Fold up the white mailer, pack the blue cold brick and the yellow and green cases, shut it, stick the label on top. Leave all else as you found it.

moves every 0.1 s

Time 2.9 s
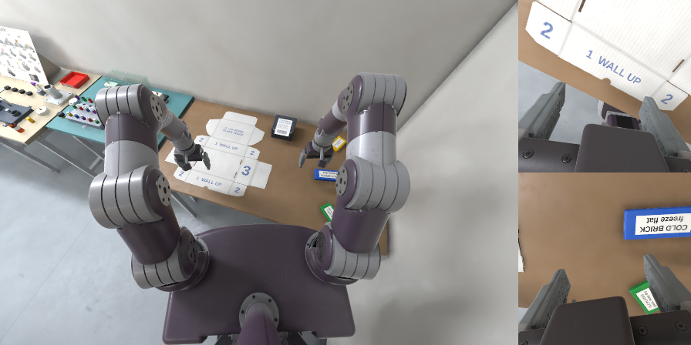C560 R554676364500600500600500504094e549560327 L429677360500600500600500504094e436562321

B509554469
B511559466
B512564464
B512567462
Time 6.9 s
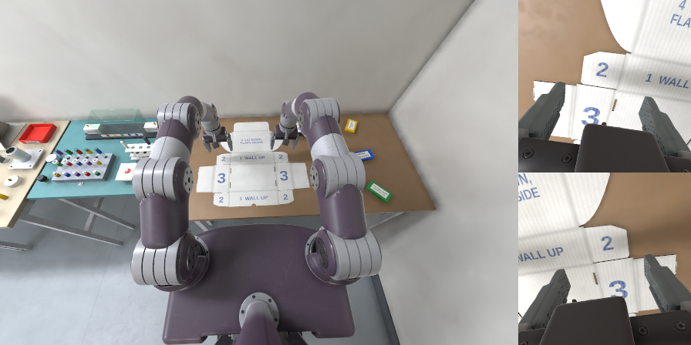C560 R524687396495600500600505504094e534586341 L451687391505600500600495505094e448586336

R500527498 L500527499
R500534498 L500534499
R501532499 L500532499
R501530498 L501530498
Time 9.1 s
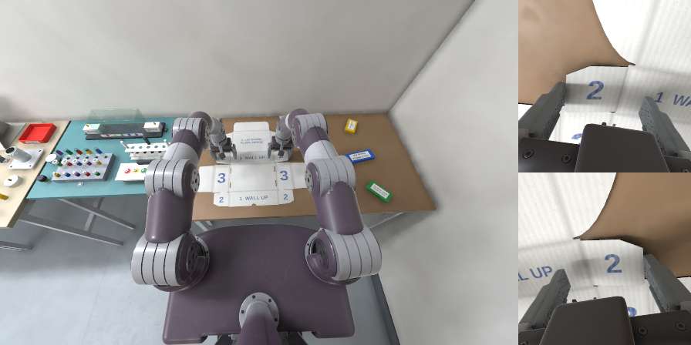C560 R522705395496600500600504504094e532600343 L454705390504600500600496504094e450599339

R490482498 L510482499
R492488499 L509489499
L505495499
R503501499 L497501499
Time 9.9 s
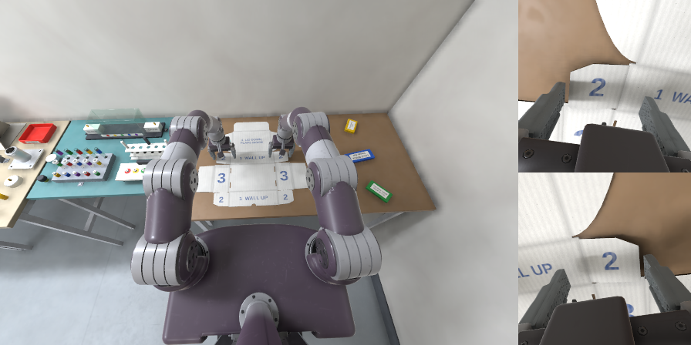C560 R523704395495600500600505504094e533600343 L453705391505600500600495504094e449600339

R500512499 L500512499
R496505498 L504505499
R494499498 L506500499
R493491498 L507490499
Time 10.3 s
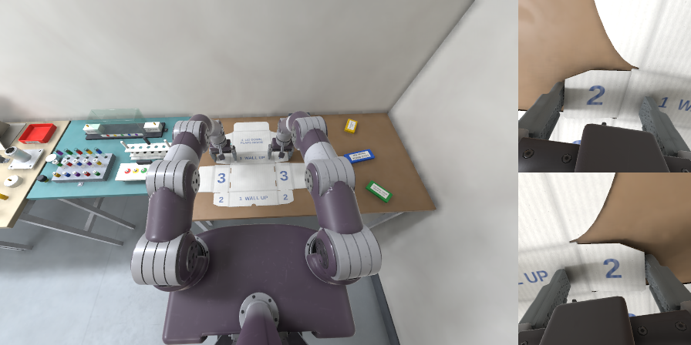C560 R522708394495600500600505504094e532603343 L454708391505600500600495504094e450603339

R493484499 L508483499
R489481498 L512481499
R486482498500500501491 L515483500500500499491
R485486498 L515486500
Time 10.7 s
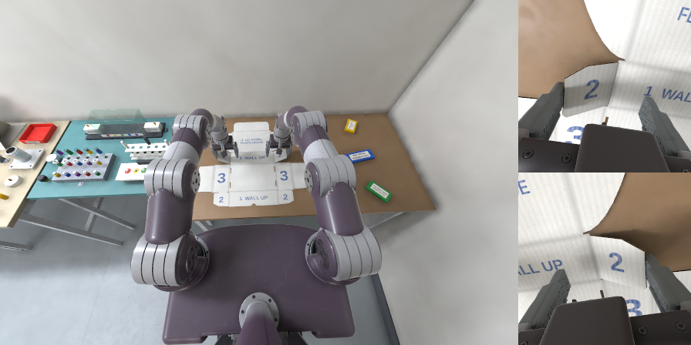C560 R519700395496600500600504505090e530597343 L457701391504600501600496505086e452597339

R485490499500500501480 L515490500500500499484
R486491499 L514491500500500499500
R487493498500500501485 L513493499500500499485
R487495498 L513494499
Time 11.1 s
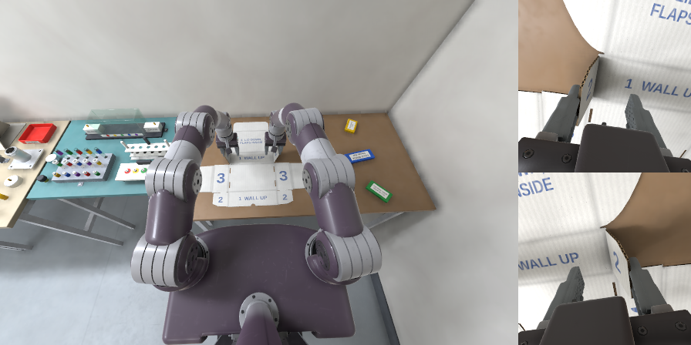C560 R513697394495600500600505505055e527595342 L463697391505600500600495505056e455594338

R487498498500500501493 L514497499500500500492
R485502498 L515502500
R485505499500500500500 L515505500
R491504499 L510504500
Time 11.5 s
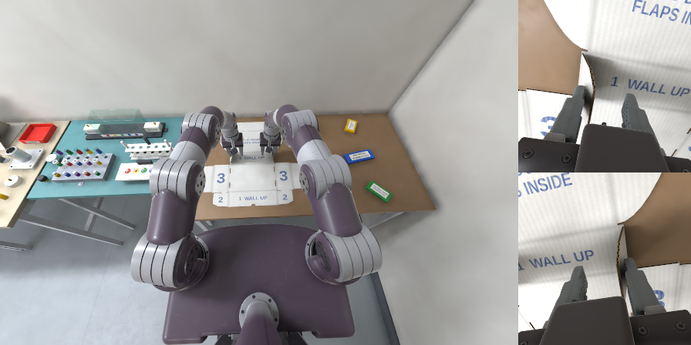C560 R506698394495600500600505505048e523597341 L469698391505600500600495505048e459596338

hold
hold
R500499499
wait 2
R499499498 L500499498
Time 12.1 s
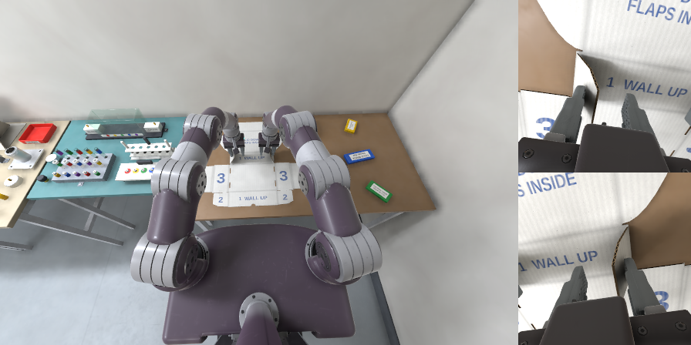C560 R506698394495600500600505505048e523597341 L470698391505600500600495505048e459596338

hold
R500498498 L500498498
hold
hold
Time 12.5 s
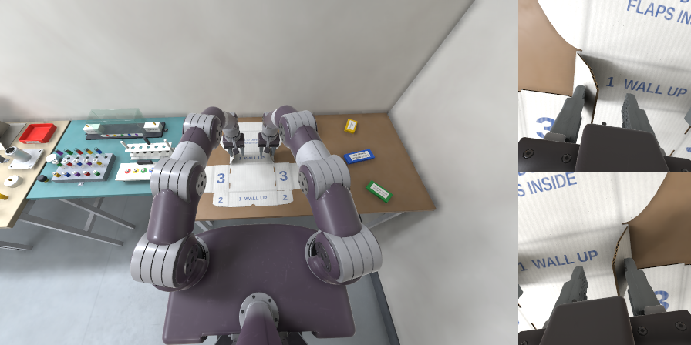C560 R506698394495600500600505505048e523597341 L470698391505600500600495505048e459596338

hold
R494505498 L503505498
R489512498 L505512498
R491516498 L504517498
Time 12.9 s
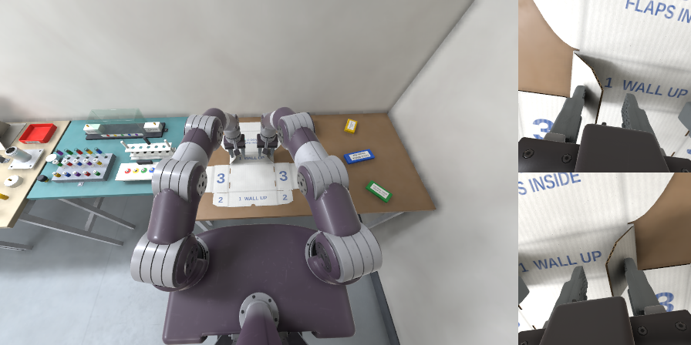C560 R503700393495600500600505505048e521600341 L471701391505600500600495505048e460598339

R495517499 L503517499
R498514499 L502514499
R500510498 L501509499
R501503498 L500503499
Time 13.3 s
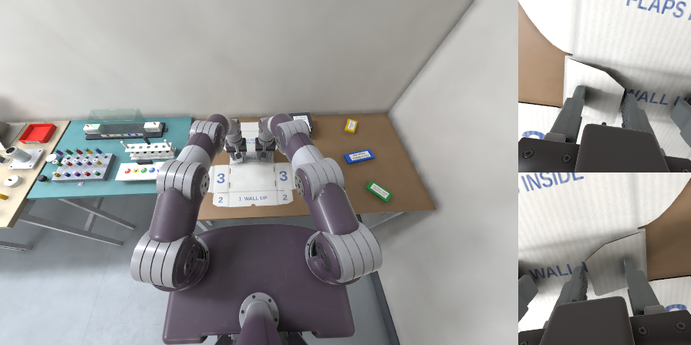C560 R502706393495600500600505505048e521605341 L472707391505600500600495505047e460604339

R502496499 L499496499500500500503
R505483499 L495483499
R509472499500500500514 L491473498500500500513
R516472500 L484472498
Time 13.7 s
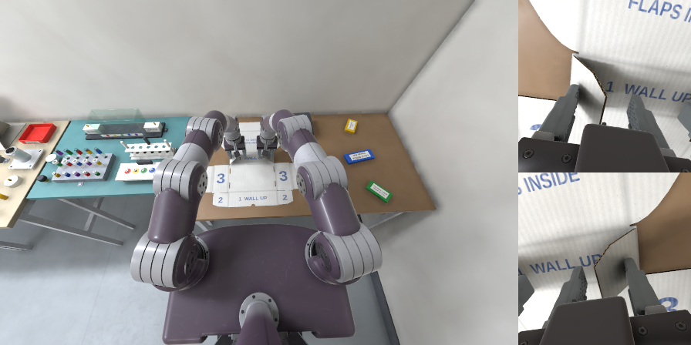C560 R503702393495600500600505505049e522599341 L471703391505600500600495505062e459598338

R522479496500500500507 L479479494500500500506
R521489480 L481489479
R516496462500500500506 L487497462500500500506
R515500449 L490501448
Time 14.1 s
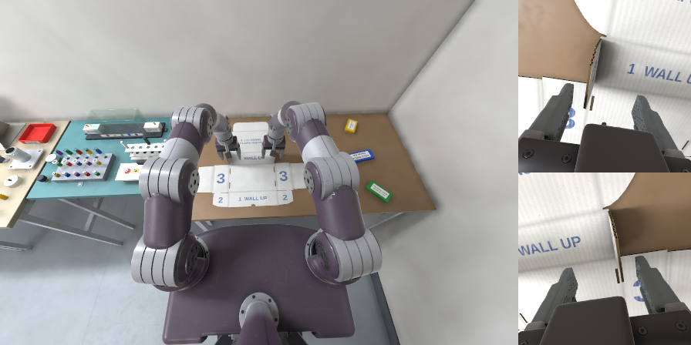C560 R512696385495600500600505505075e526587338 L463696382505600500600495505075e455587335

R515502442500500500508 L490503441500500500508
R517505439 L489505438
R518507438499500500508 L488507438499500500508
R518507439 L488507438
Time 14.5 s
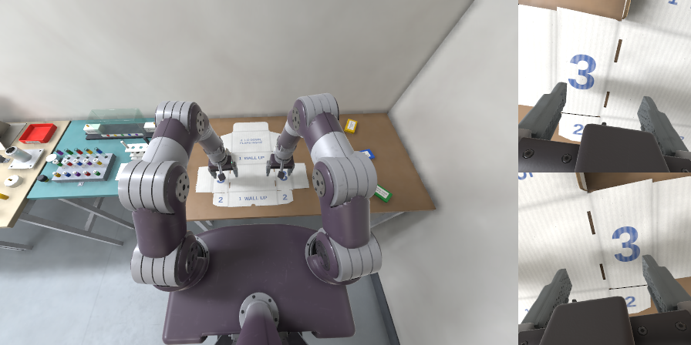C560 R519698361494600501600506505091e529576333 L458698358505600501600495505091e452577328

R518508442499500500504 L488508440499500500503
R515514453 L490514452
R510519468 L494520467
R505519483 L497520484
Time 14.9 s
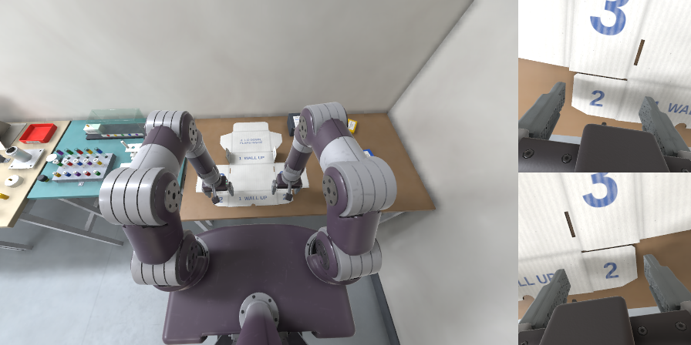C560 R525703343494600500600506505094e532578327 L453703339505600501600495505094e449579322

R502516494 L499515495
R500510499 L501509499
R498505499 L502505499
R496501498 L504502498
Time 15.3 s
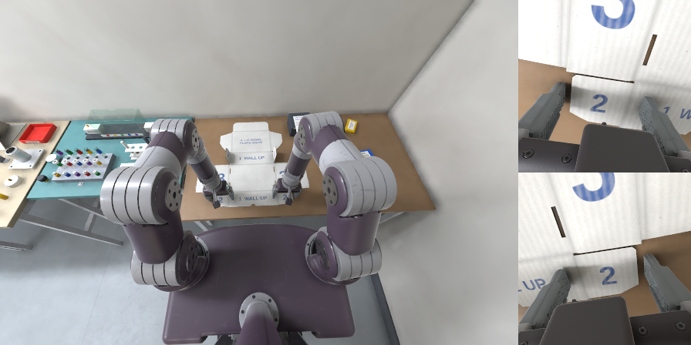C560 R526709341494600500600506504094e532583326 L453709336505600500600495505094e450583321

R494500498 L506501499
R493500499500500500500 L508500500
R493499500 L509500500
R495499500 L507500501
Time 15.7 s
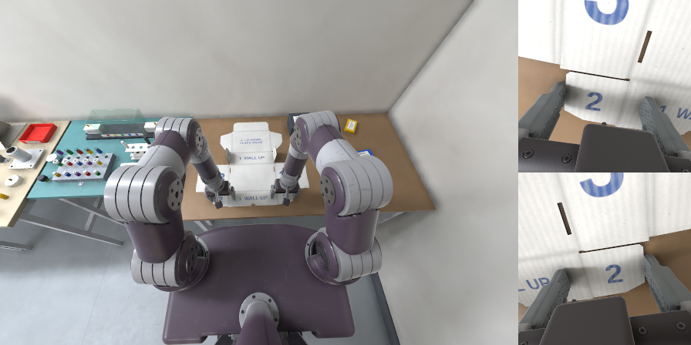C560 R524709340496600500600504504094e530583327 L455709336503600500600496505094e452583323

hold
L506499501
hold
hold
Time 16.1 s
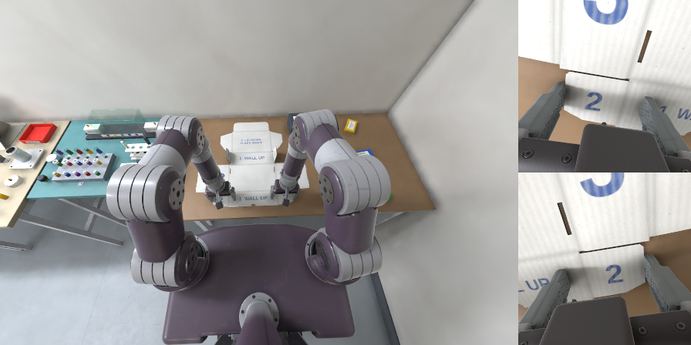C560 R524709340497600500600503504094e529583327 L455709336503600500600497504094e452583323

R495496501 L504496502
R496492501 L503491501
R496487502 L504485502
R495482501 L506482501
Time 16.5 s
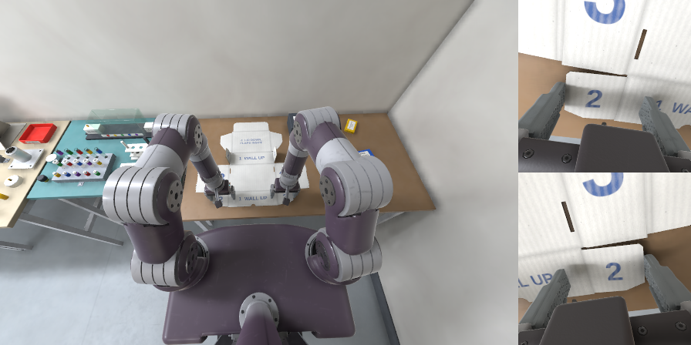C560 R524706340496600500600504504094e529581327 L455705336504600500600496504094e452580322

R492481501 L508481502
R490482501 L510482501
R491487501 L509486502
R494493501 L506492502
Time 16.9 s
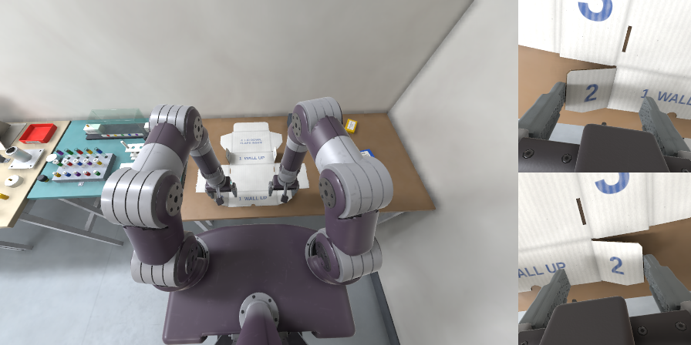C560 R521699340496600500600504504094e527574327 L458699336504600500600496505094e454574322

R500498501 L499498501
R507502502 L492503501
R510510501 L489511500
R510519500 L491519499
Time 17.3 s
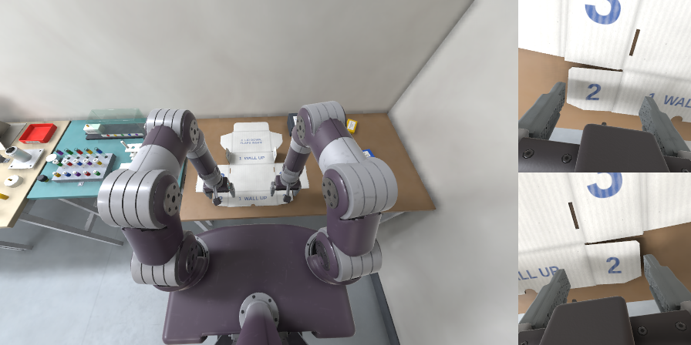C560 R524703341495600500600505505094e530576326 L455702337505600500600495505094e451576321

R506520499 L495519499
R501514500 L499514499
R497507500 L503507499
R495502499 L506502499
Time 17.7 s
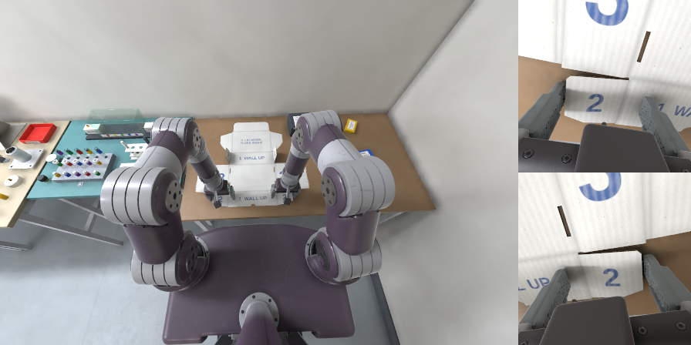C560 R524708340495600500600505505094e531582326 L455708336505600500600495504094e451582321

R494493498 L507493500
R493485498 L507485500
R489482499 L510482500
R486482499500500500491 L514482500500500499491
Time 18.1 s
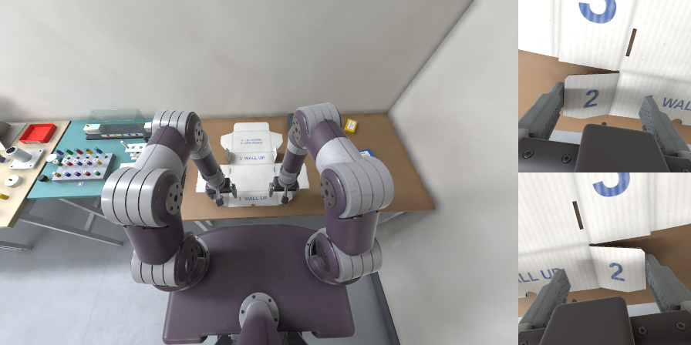C560 R521702340496600500600504504094e528577327 L458702337504600500600496505094e453577322

R485485500 L515485501
R485488500499500502476 L515488501500500498476
R486490500 L513490501
R487492500500500501485 L513491501500500499461
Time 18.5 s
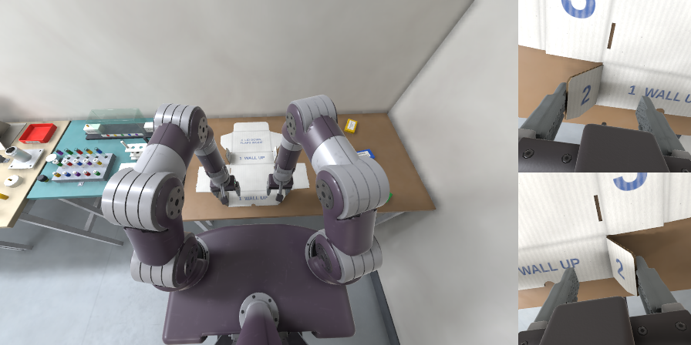C560 R516698340495600500600505504070e524572326 L463698337505600500600495504085e457572321

R487494499 L513494500
R487497499500500501493 L514497500500500500492
R486501499 L515501500
R485505499 L516505500
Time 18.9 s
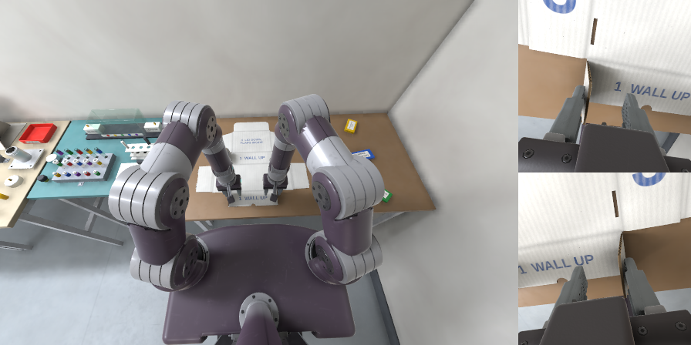C560 R510697340495600500600505504049e520572325 L469697337505600500600495505048e462571321

R488505499 L512504501
L505502500
hold
R500499500
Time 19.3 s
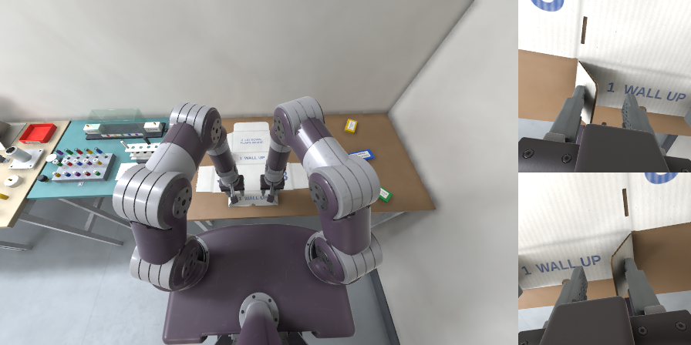C560 R508699340495600499600505504049e517573325 L472698337505600500600495504048e464573322

hold
hold
R497503499 L503503500
R493509499 L507509500
R493514499 L507514500
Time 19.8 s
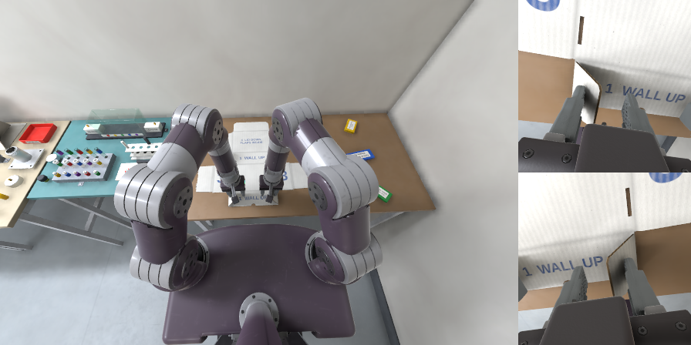C560 R506700340495600500600505504048e516575326 L473700338505600500600495505048e465575322

R496517499 L505516500
R498514500 L503515500
R499511499 L501512499
R500506499
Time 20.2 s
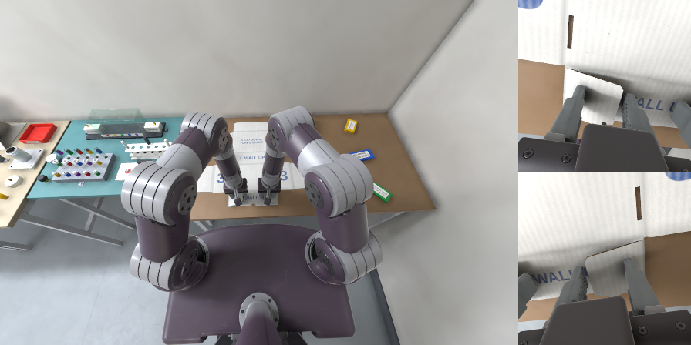C560 R505706340495600500600505504048e515581326 L474706338505600500600495504048e467581323

R500500499 L499500499
R503489500 L497489499
R506478500500500500512 L494478499500500500512
R512475499 L489474499
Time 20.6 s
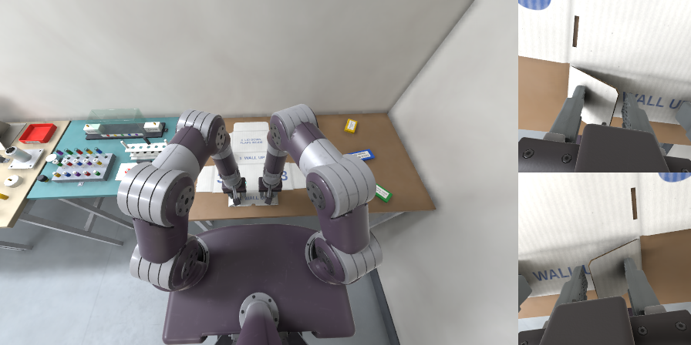C560 R506703340494600500600506504059e516577325 L473702337505600500600495504048e465577322

R518477499500500500508 L483477499500500500519
R519484510 L480484508
R516492524500500499506 L481492522500500500506
R518500535500500499500 L479499534
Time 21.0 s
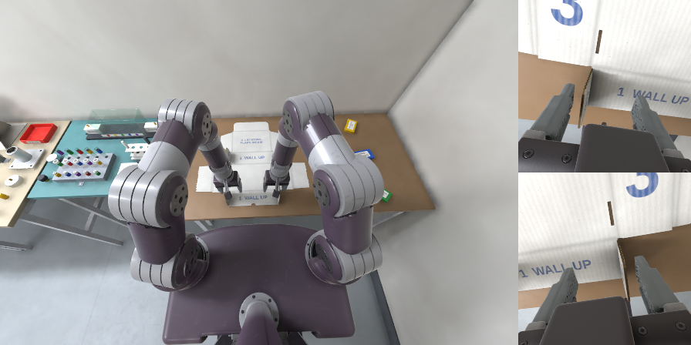C560 R513695345495600500600505504073e522571329 L465695343506600500600494504073e458571324

R522504540500500500509 L474503539500500500509
R534505536e528511520 L463505533e487507508
R547506528501500500509e518505511 L451506524500500501509e465512513
R554507523e540513513 L443507518e478507509
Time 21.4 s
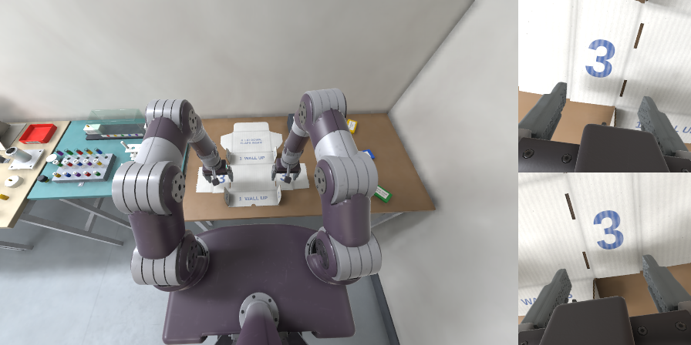C560 R527698360495600499600505505091e534575335 L450698356506600500600494504091e447576329

R556509522501500500503 L442509516501500500503e460517507
R545514518 L454514514501500500500e468520508
R527521510e513513505 L471522508e480524508
R513521505 L486521503
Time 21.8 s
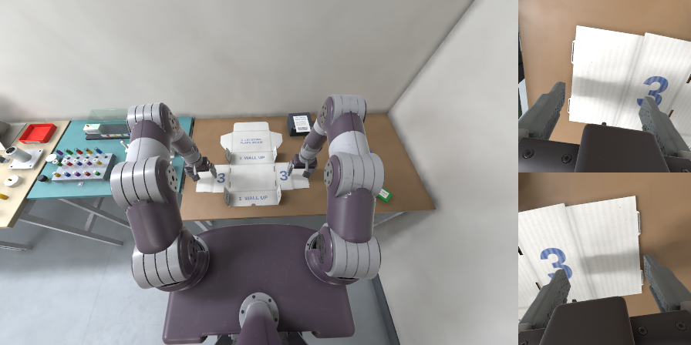C560 R545703367494600500600506505094e548582340 L432702362506600500600494504094e433584332

R505516501 L495515500
R501509499 L501508499
R499504498 L503505498
R496502499 L504502500
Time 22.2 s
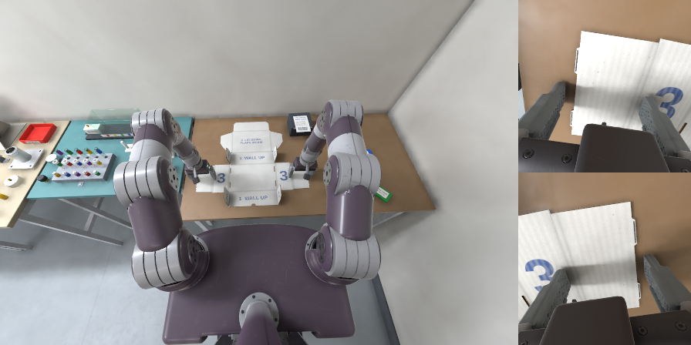C560 R547709368495600500600505505094e549587341 L430709362505600500600495504094e433588333

R494501499 L505500500
R491501499499500501500 L507499500
R490500499 L507499500
R492500499 L505499500
